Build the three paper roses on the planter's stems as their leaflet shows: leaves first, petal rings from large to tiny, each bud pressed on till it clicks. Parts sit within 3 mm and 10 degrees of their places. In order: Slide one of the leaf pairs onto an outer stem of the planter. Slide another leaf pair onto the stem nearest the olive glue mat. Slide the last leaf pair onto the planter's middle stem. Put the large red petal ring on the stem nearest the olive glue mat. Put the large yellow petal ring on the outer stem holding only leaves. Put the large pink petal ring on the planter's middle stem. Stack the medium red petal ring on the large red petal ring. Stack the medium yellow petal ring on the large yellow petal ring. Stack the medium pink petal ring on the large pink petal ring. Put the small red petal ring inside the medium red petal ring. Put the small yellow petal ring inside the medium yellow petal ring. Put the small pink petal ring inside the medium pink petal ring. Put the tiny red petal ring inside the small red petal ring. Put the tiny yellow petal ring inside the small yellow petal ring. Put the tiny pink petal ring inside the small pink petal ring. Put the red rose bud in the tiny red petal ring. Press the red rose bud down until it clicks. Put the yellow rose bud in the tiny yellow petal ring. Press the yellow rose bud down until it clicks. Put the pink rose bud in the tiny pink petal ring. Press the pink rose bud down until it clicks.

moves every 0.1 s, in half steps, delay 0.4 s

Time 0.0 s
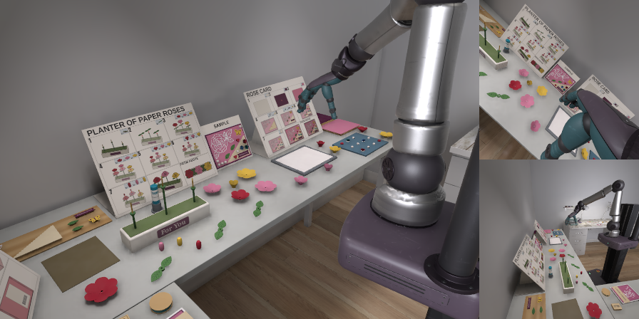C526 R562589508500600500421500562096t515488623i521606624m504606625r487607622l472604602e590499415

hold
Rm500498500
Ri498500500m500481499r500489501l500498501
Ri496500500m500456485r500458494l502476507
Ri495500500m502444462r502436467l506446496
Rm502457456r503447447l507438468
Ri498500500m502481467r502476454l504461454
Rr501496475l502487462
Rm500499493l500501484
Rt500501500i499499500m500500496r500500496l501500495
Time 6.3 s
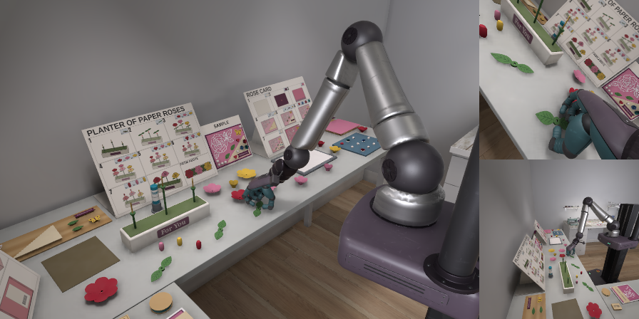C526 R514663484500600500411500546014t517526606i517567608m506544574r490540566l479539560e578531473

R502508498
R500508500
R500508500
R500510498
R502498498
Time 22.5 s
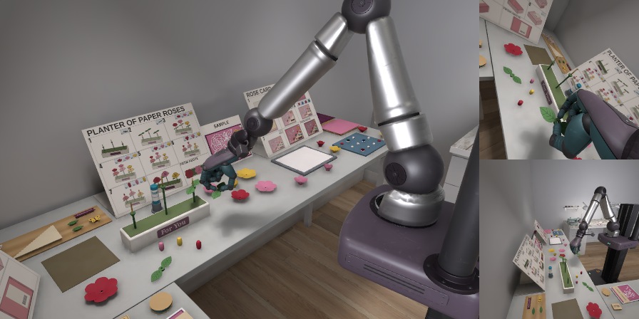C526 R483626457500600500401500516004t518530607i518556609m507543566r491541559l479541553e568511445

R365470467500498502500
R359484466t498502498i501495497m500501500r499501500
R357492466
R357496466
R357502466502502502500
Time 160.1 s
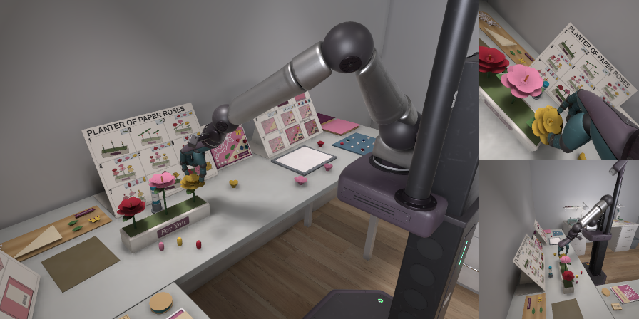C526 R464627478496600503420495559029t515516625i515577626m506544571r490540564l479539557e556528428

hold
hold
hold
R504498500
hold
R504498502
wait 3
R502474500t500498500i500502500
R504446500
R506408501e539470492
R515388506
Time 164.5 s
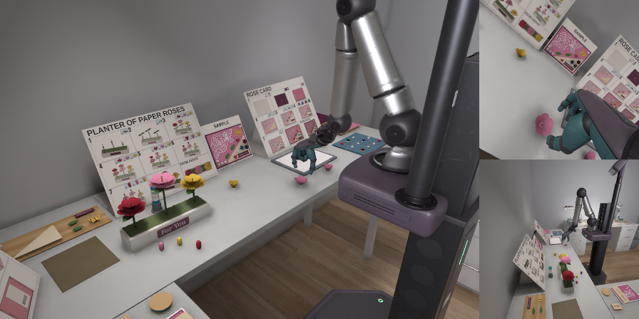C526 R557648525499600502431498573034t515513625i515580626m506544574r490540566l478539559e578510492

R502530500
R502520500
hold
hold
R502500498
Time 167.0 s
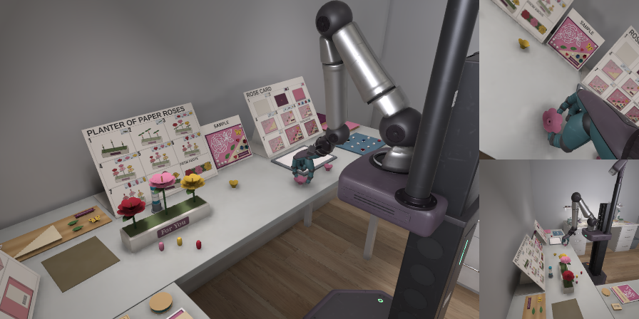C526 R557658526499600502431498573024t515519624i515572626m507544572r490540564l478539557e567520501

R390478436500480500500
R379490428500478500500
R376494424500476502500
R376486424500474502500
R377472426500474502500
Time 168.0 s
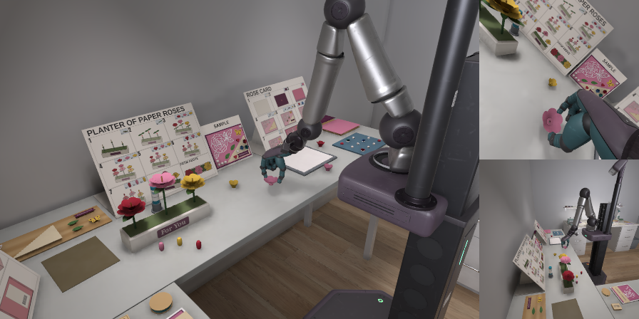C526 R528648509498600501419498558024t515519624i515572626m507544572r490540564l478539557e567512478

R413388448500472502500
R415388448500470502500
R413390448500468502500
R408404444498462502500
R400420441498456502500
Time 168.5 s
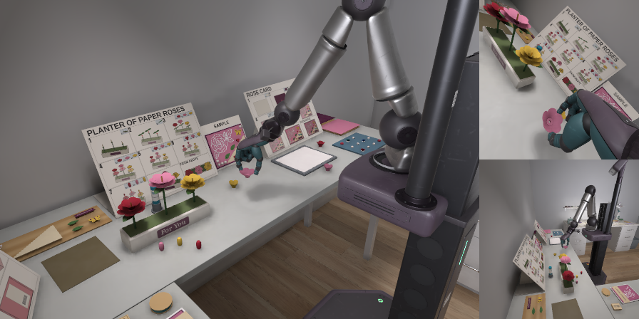C526 R504631496497600500409497541024t515519624i515572626m507544572r490540564l478539557e576506469

R394444438498452502500
R394462438498450502500
R396478440498450502500
R400488443498450504500
R404494443498448504500
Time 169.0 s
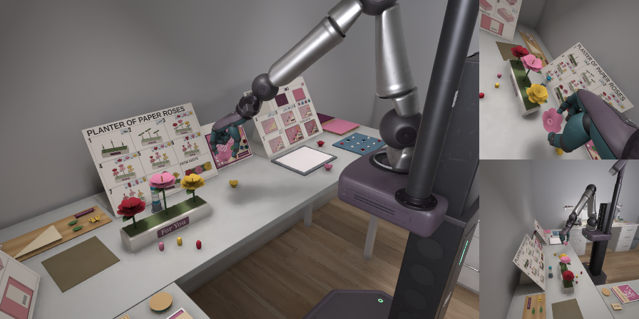C526 R486611486497600499402497519024t515519624i515572626m507544572r490540564l478539557e582504472

R405496445498448504500
R407496446498448502500
R411496448498450502500
R419496451498452502500
R430498458498456502500
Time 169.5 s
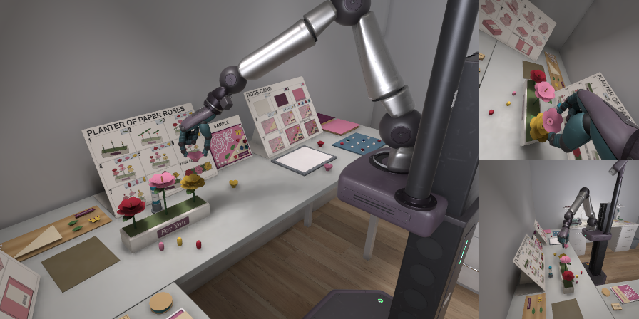C526 R467607475497600497401497488024t515519624i515572626m507544572r490540564l478539557e570511484

R451510470500468502500
R470522483
R485522488
hold
hold
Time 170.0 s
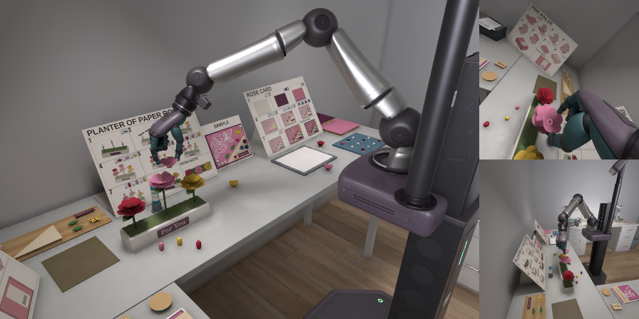C526 R447606464498600495412496452024t515519624i515572626m507544572r490540564l478539557e554526492

R502500500
hold
hold
R502504500
R502508500498500500500
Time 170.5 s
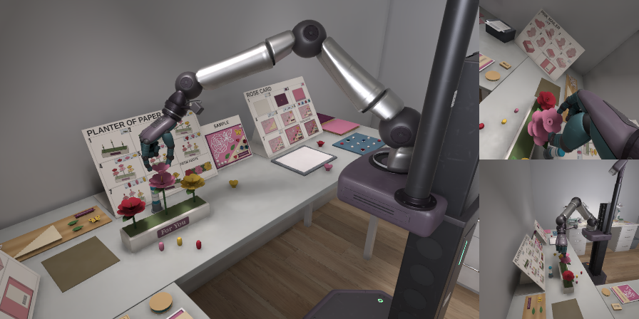C526 R443610462497600495416495445024t515519624i515572626m507544572r490540564l478539557e549531493

R502512500
R502512500
R502514500
R504514500
R504520500
R504522500
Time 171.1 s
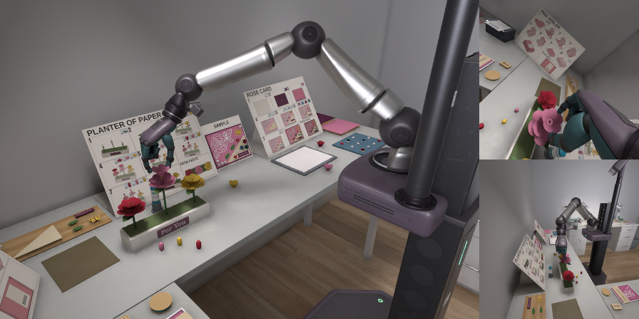C526 R442611462498600494416495445024t515519624i515572626m507544572r490540564l478539557e548532494

hold
R502510498
hold
hold
hold
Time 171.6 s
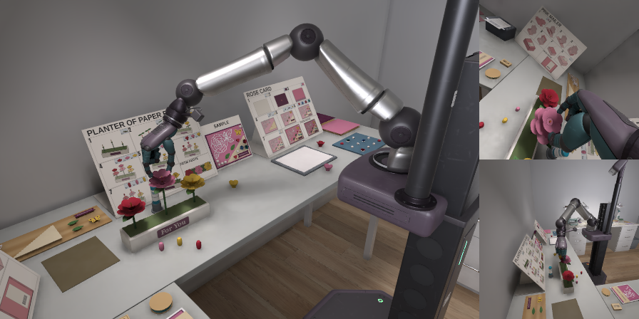C526 R442615462498600494416495445024t515519624i515572626m507544572r490540564l478539557e547534494

R502498500t500502500m500500499
Rt500501500i500499500m500500499
Rt500499500i500501500m500500501
Rt500497500i500504500m500500501
Rt500494500i500506500
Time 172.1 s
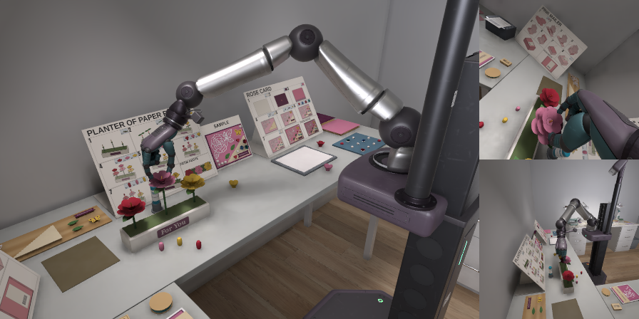C526 R442616462498600494416495445024t514519624i515572626m507544572r490540564l478539557e547534494

Ri500508500m500500501r500500501l500500501
R504498500t501495500r500500502
Rt501501500i500502500m500500502l500500502
Ri500499500
Rl501500501
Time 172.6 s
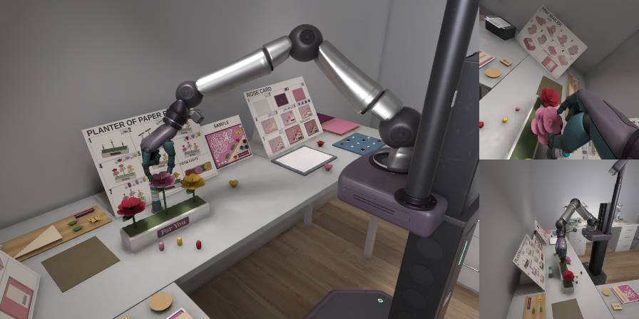C526 R442616462498600494416495445029t514515625i515576626m507544572r490540564l478539557e547534494

Rt500501500
hold
R502494500i500499500
R502474500t500502500i500497500m500500499r500500499l500500499
R506452503t500503500m499500500r500500501l500499500
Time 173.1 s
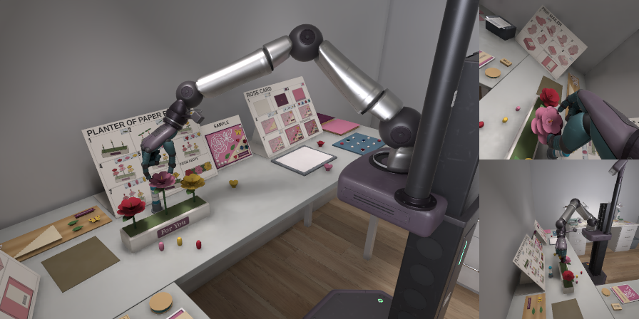C526 R442616462498600494416495445031t515515625i515579626m507544574r490540566l479539559e547534494

R526434521500504500500i500497500m500500499r500500499l500500499
R549432546500510498500t499500500m500500501r500500501l500500501
R575452573500516498500t500501500i500500499
R593476591500518500500
R604498602500520500500
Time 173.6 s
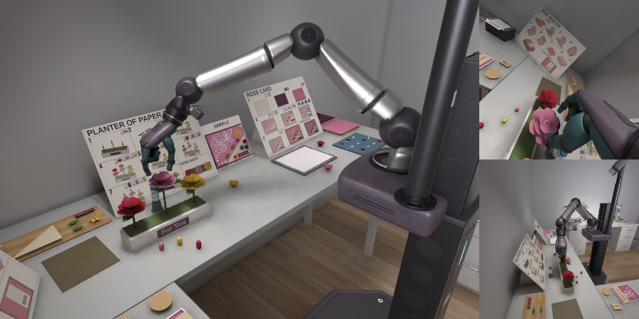C526 R442612462497600494416495445028t515517625i515576626m506544574r490540566l479539559e548533494

R609506605502522500500
R609512605502524498500
R609516605502526498500
R609522605500528498500
R607526604500528498500
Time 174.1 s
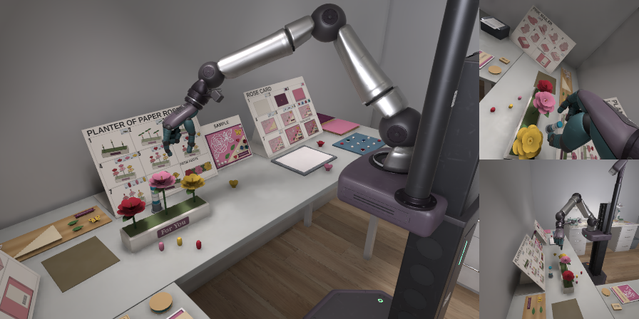C526 R458605477497600495411495455027t515518625i515576625m506544575r490540566l479539560e562522499

R607530604500528498500
R607534604502530498500
R607534604502530500500
R607534604500532500500
R607534604500532500500
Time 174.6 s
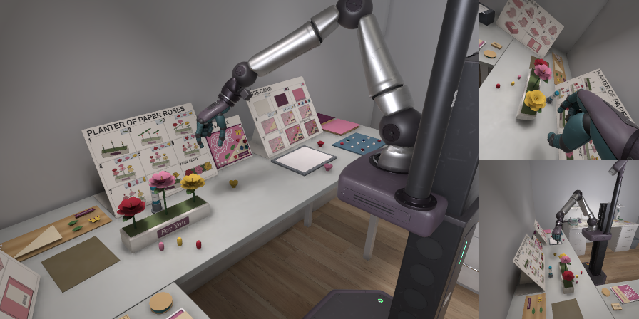C526 R477609496497600496405496470027t515518625i515576625m506544575r490540566l479539560e580514503

R607534604500534498500
R607534602502536498500
R607534602502536498500
R607534602502538498500
R605534604500538498500
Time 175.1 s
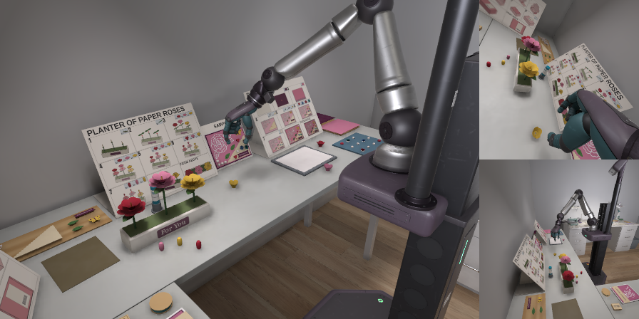C526 R500616518496600497400496493027t515518625i515576625m506544575r490540566l479539560e595512507

R606534602500538498500
R606534602500538498500
R607534602502538498500
R607534602502538498500
R607534604502538498500
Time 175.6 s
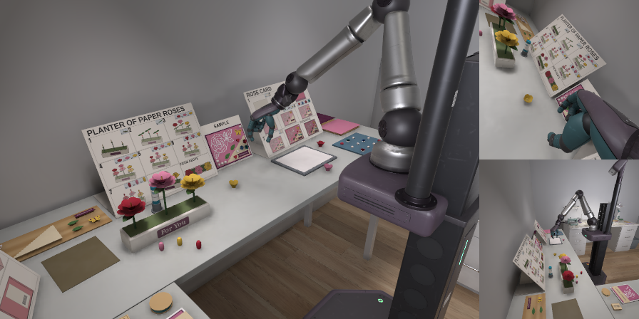C526 R521623539496600499402497518027t515518625i515576625m506544575r490540566l479539560e608512510

R606534602500538498500
R605534604500536498500
R606534602500536498500
R606534602502534498500
R606534602502534500500
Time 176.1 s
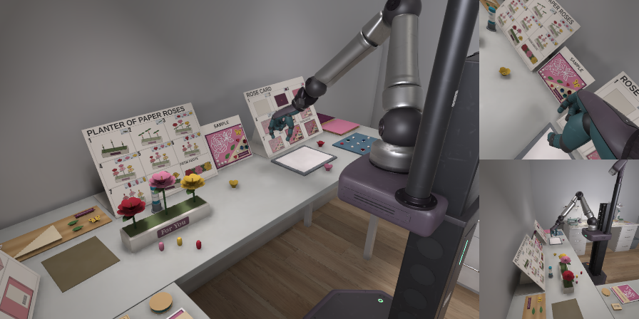C526 R542630559497600500410497543027t515518625i515576625m506544575r490540566l479539560e618515514

R606534602502534500500
R606534602500532500500
R606534602500532498500
R606532602500530498500
R600532597502528498500
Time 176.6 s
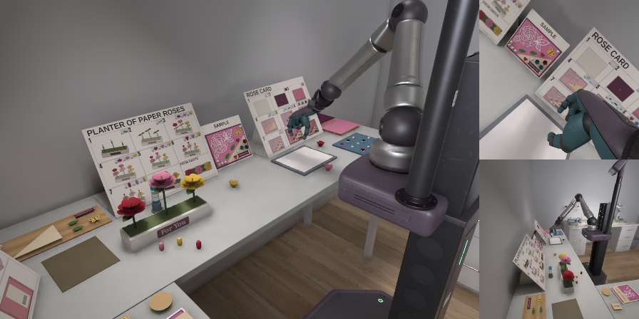C526 R563637579498600500422498563027t515518625i515576625m506544575r490540566l479539560e626520519

R593530591502524498500
R578526575502520498500
R560518557500516498500
R537510532
R518504516
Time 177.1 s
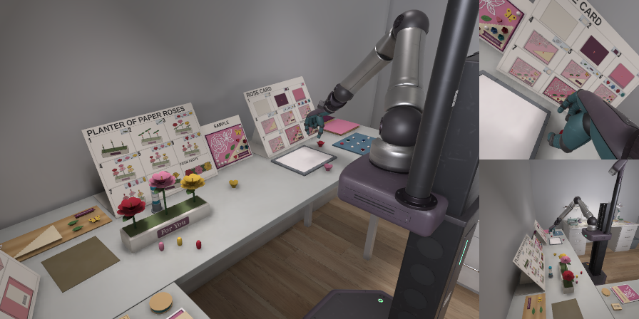C526 R581643598498600501436499577027t515518625i515576625m506544575r490540566l479539560e632528525

R506500505502502500500
R502498500e496498502
hold
hold
hold
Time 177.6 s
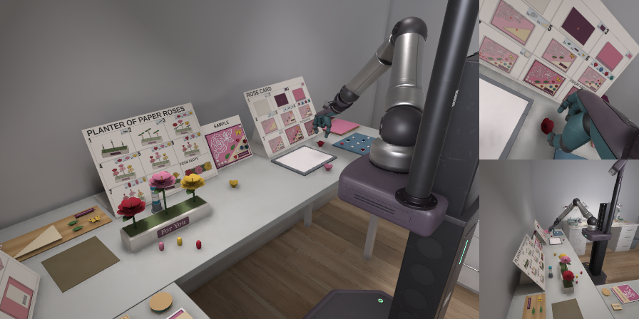C526 R593647609499600501444499583027t515518625i515576625m506544575r490540566l479539560e634533529

hold
R500516498
R500534498
R500546498
R500544498
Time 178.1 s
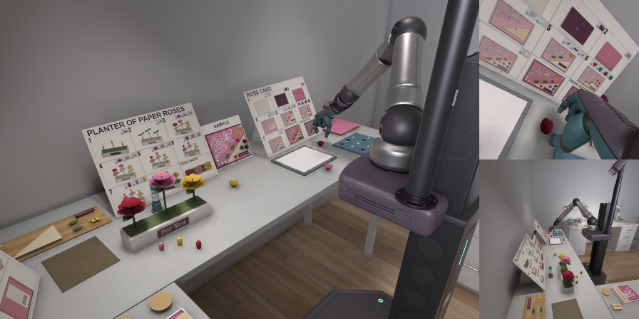C526 R593647609499600501444498583027t515518625i515576625m506544575r490540566l479539560e633533529

R500536496
R500528496
R498518498
hold
hold
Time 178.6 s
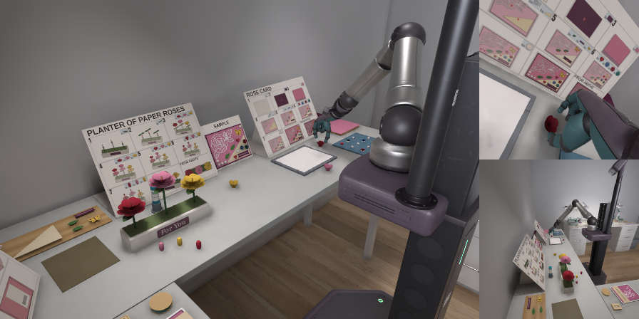C526 R593654609499600501444499583027t515518625i515576625m506544575r490540566l479539560e635537532

R500500498
hold
hold
hold
hold
R498498496
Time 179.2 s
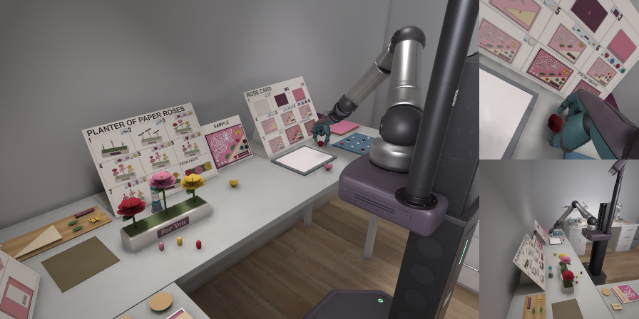C526 R593657609499600501444498583027t515518625i515576625m506544575r490540566l479539560e636540533

hold
hold
R498498496
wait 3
Rt500505500i500496501
hold
R500500498t500505500i500496500
Rt500504500i500494500
Rt500504500i500494500
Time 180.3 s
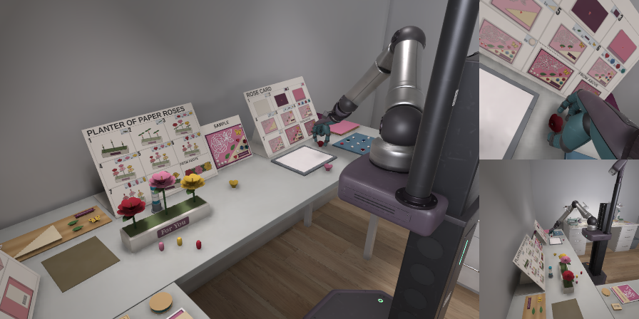C526 R593657609499600501444498583027t515518625i515576625m506544575r490540566l479539560e636540533

Rt500504500
Rt500501500i500498500
Rt500502499i500497499m500500499r500500499l500500499
Rm500500498r500501498l500500498
Rm500500497
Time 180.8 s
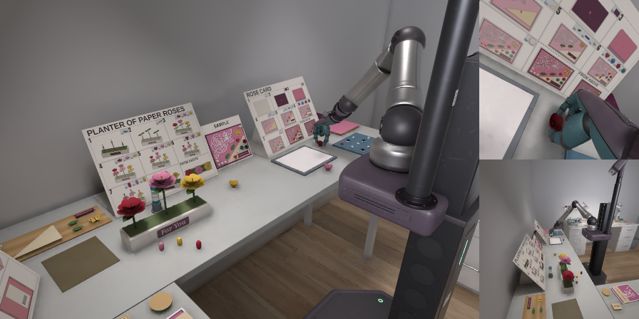C526 R593657609499600501444498583017t515524625i515569626m506544575r490540566l479539560e636540533

Rr500500498
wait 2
R498480498
R495460493500498500500
R475446473500492500500
R451446448500486500500
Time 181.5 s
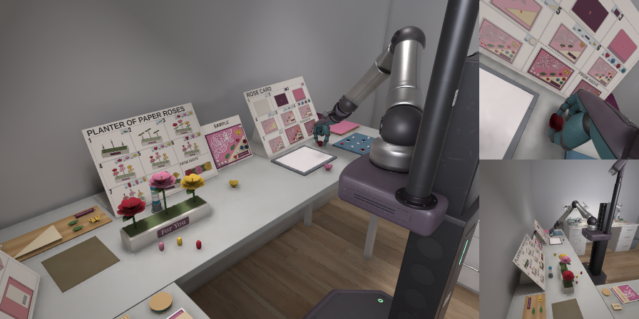C526 R593657609499600501444498583017t515524624i515568625m507544572r490540564l478539558e636540533

R426460423500478500500
R410478406500472500500
R401490397500468500500
R397496392500466500500
R395498390500466500500
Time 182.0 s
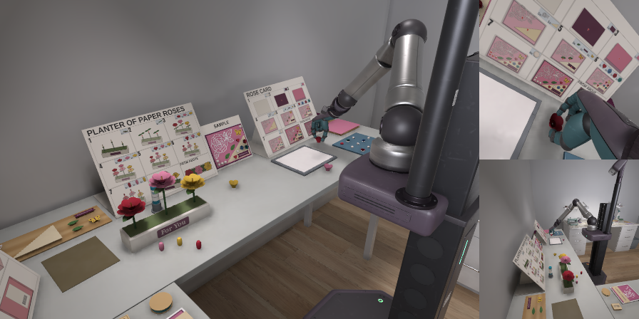C526 R588650604499600501440498580017t515524624i515568625m507544572r490540564l478539558e635535530

R393498390500466502500
R395498390500464502500
R395498390500464502500
R395498390500464502500
R395498390500466500500
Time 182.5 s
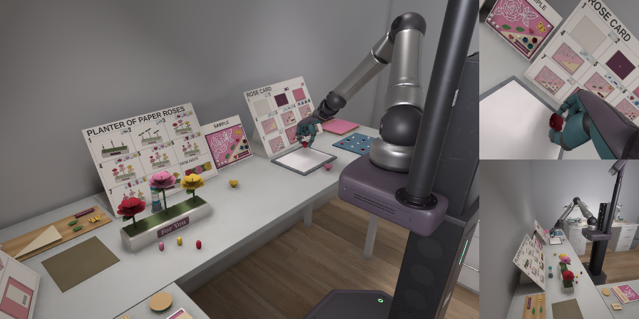C526 R568648585499600501425498566017t515524624i515568625m507544572r490540564l478539558e631530527

R395498390500466500500
R395498390500466502500
R395498392500468502500
R395500390500468502500
R395498392500470502500
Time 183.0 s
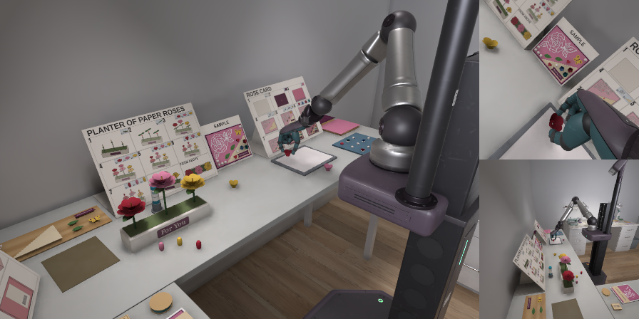C526 R547648564498600501411498546017t515524624i515568625m507544572r490540564l478539558e624529528

R395498390500472502500
R397496390500476500500
R397492392500478500500
R401476395500480502500
R404456399500484502500
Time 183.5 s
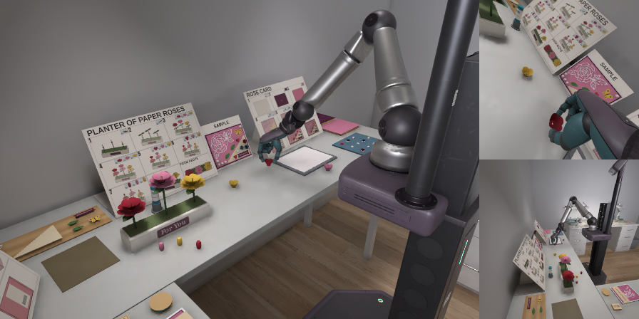C526 R525648543497600500403497525017t515524624i515568625m507544572r490540564l478539558e610528529

R410432406500486502500
R415414410500490502500
R423400417500492500500
R426392421500494500500e461434363
R430388426e471440358
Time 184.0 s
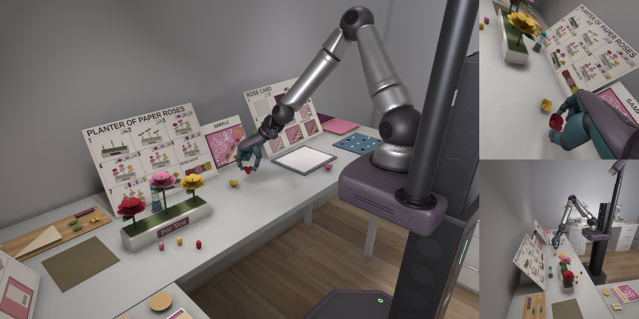C526 R505644523497600500401497512017t515524624i515568625m507544572r490540564l478539558e590525523

R430386426500496502500e479452361
R426390421e480464371
R423398417500500502500e478476385
R415416410e469490396
R410436404500504502500e458502405
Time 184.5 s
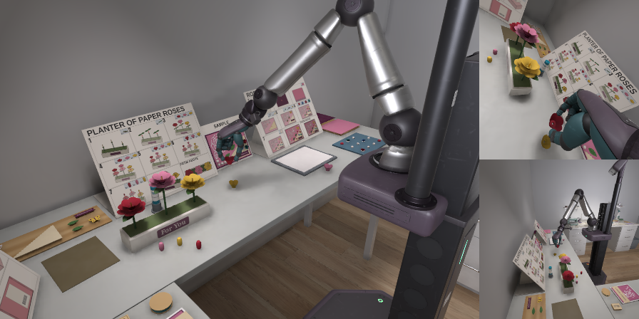C526 R489625507497600500400497507017t515524624i515568625m507544572r490540564l478539558e580512499

R403460397500506502500e444516407
R399478394500510502500e434526408
R397490392502512502500e430536404
R397494390502514500500
R397496390502516502500
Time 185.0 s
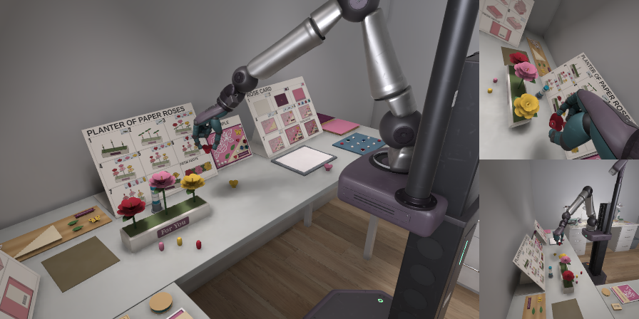C526 R472608491496600499400496507017t515524624i515568625m507544572r490540564l478539558e574508476

R397496390502518502500
R397498390500522502500
R397498390500522502500
R397500390500524502500
R403508395502524502500
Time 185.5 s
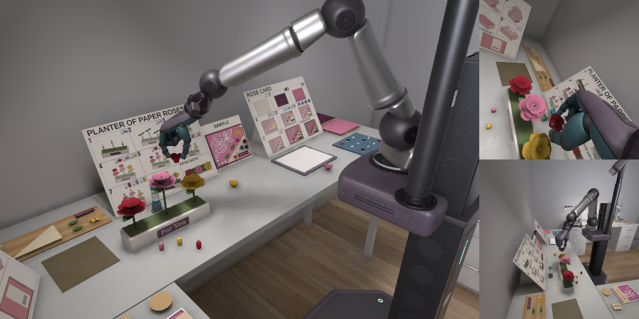C526 R451607470496600500401496516017t515524624i515568625m507544572r490540564l478539558e560515458

R425538415502520502500
R448566440502514502500
R473576467
R490566485
R499542494
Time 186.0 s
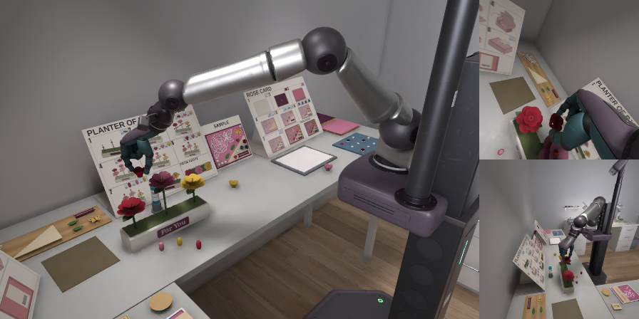C526 R430607449496600501405496531017t515524624i515568625m507544572r490540564l478539558e546531440

hold
hold
hold
hold
hold
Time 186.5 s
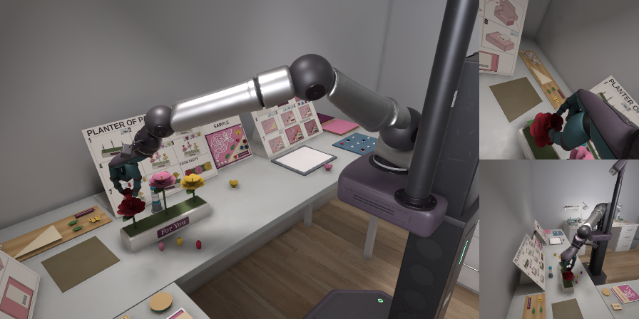C526 R425620444496600502407495535017t515524624i515568625m507544572r490540564l478539558e539544434

hold
hold
R506496503
hold
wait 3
R504502500
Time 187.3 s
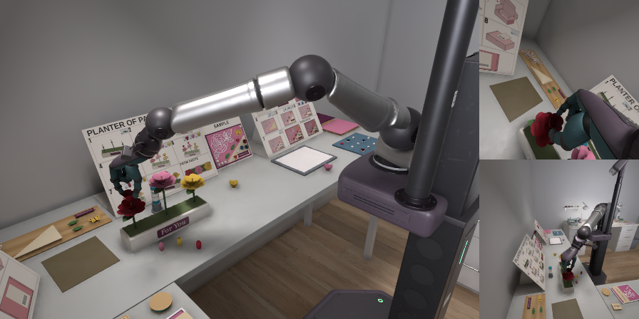C526 R425620444496600502407495535017t515524624i515568625m507544572r490540564l478539558e539544433

R504506500498500502500
R504512500
R504512500
R504512500
R502512500
R502514500
R502516500
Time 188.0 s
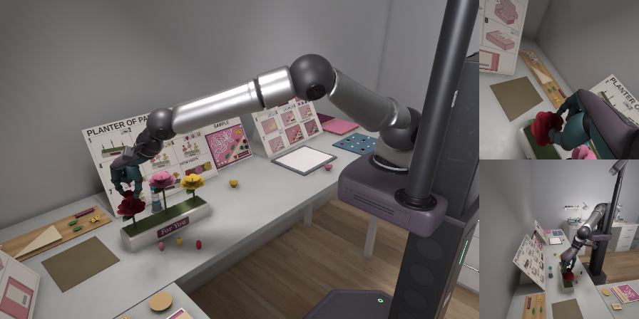C526 R425621444495600501407495535017t515524624i515568625m507544572r490540564l478539558e540544434

hold
R504506500
hold
hold
hold
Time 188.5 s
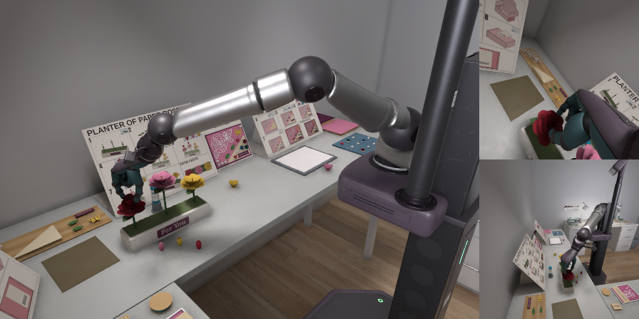C526 R425624444495600501407495535017t515524624i515568625m507544572r490540564l478539558e539545433

Rt500501500i500499500
R502496500
Rt500499500i500501500
Rt500497500i500503500
Rt500496500i500504500
Ri500504500
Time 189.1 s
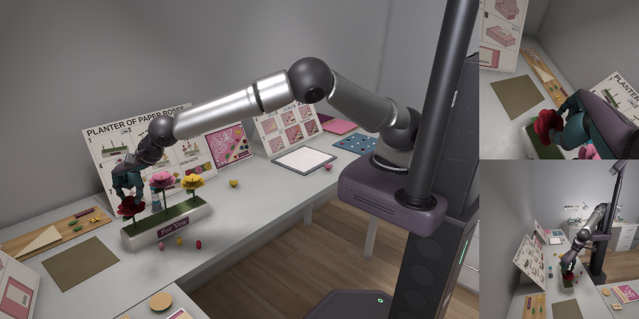C526 R425625444495600501407495535017t515524624i515569626m507544572r490540564l478539558e539546433

Rm500500501r500500501l500500501
Rm500500502r500500502
hold
Rm500500502l501500501
hold
